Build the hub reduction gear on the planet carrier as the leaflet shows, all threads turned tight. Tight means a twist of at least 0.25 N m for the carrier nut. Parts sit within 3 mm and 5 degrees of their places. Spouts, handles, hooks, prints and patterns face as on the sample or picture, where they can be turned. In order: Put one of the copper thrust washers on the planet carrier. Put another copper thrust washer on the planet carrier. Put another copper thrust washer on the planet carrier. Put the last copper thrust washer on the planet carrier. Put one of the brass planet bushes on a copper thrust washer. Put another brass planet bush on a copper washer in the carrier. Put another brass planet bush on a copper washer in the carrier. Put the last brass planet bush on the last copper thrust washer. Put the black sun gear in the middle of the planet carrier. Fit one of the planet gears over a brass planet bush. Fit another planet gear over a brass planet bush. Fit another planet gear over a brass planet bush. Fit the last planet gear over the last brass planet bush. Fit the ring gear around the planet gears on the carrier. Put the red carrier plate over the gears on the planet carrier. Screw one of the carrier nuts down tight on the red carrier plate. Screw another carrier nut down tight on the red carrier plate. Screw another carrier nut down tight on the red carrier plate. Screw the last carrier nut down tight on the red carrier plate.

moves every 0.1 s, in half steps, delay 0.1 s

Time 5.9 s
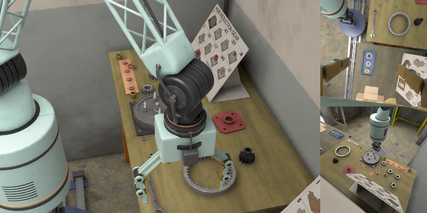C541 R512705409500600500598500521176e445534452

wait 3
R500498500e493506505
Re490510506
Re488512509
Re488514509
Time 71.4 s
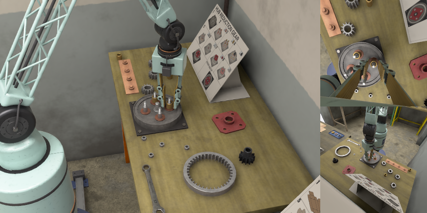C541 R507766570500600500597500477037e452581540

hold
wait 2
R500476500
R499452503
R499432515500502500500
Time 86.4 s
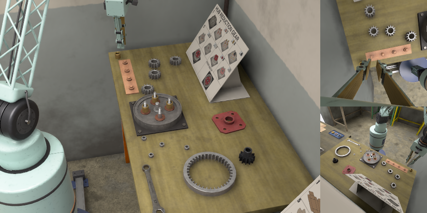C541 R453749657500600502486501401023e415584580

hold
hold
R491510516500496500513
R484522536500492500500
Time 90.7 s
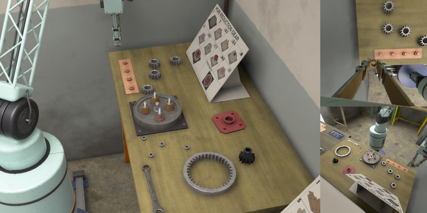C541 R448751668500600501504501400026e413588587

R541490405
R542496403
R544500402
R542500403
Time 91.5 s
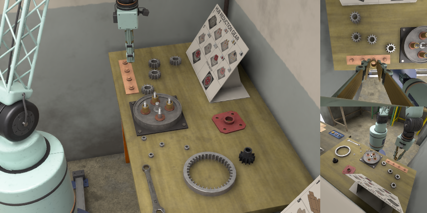C541 R466748626500600502504502400026e420575561

R543500404
R542500403
R541500401
R543502404
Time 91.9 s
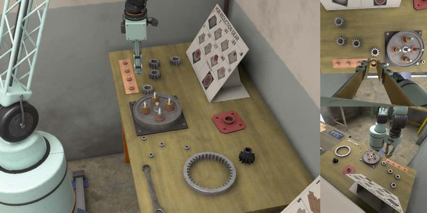C541 R475748605499600502504502400026e424572549

R543500404
R544502402
R541502401
R542500403
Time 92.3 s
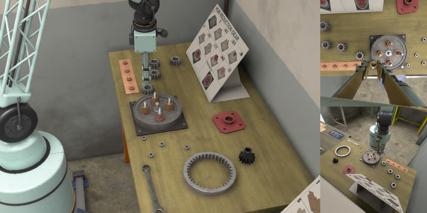C541 R485748584499600502504502400026e428570538

R543500404
R541504411
R536512422
R524520446
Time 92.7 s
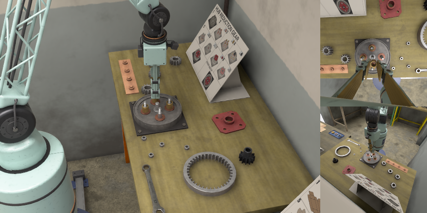C541 R494748563499600502504502400026e432569528

R513526472
R503518490
hold
R501500502
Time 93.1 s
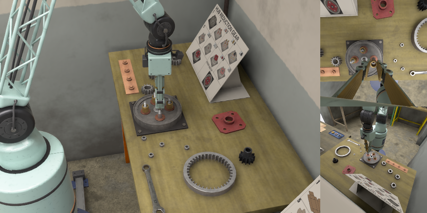C541 R497752555499600501504501400026e436571526

hold
hold
hold
R500502500
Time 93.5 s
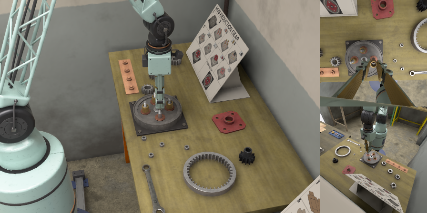C541 R497752555500600500504500400026e436571527

R500508500
R500510500
R500510500
R500510500
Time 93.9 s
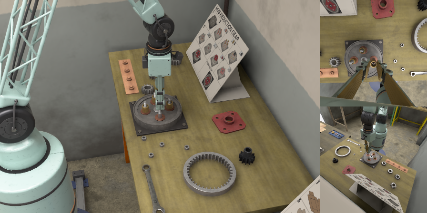C541 R497754555500600500504500400026e437571527

R500512500
R500510500
R502508499
R502510499
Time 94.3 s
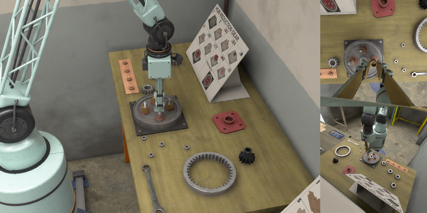C541 R497756555500600500504500400026e439572528

R500512500
R498510501
R500510500
R500510500
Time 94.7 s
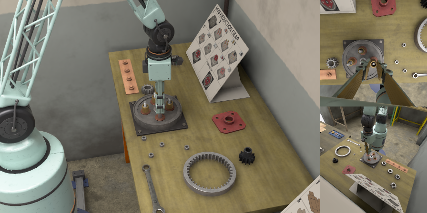C541 R497759555500600500504500400026e441573529

R500510500
R500510500
R500510500
R500510500
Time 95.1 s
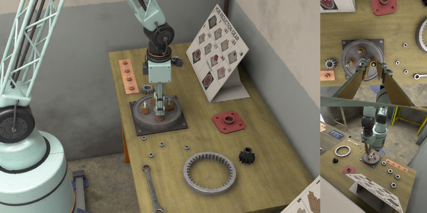C541 R497761555500600500504500400026e443575530

R500510500
R500512500
R500510500
R500510500
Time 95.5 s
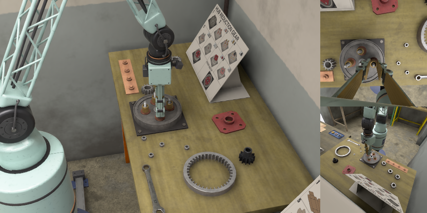C541 R497764555500600500504500400026e445576531

R500510500
R500508500
hold
hold
